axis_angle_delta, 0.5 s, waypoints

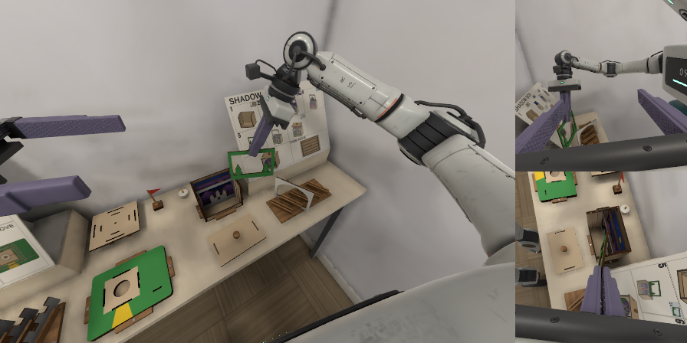R 536 -133 250, 6 39 -92, 99 -15 0, 3. L 376 117 427, -2 -100 -7, -100 2 2, 128. Base. Camera 148 -24 557, 68 -21 -70, -30 -95 0

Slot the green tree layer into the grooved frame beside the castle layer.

right position: 1.3 11.5 -0.3; rotation: 0.01 -0.01 1.00 20.6; gripper: 0.0
left position: 0.0 0.0 0.0; rotation: -0.33 -0.12 0.94 0.1
